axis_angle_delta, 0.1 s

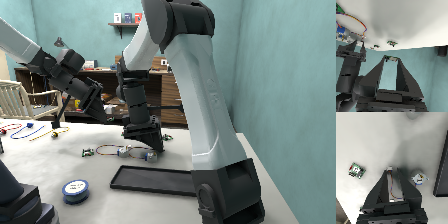R 361 -121 813, 2 -19 -98, -98 -21 2, 27. L 414 95 866, 39 -72 -57, 87 50 -4, 34. Camera -183 -252 1092, 94 19 -29, 21 -98 2

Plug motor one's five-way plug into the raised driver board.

right position: 0.0 0.4 0.3; rotation: 0.68 -0.67 0.32 1.1
left gripper: 2.4
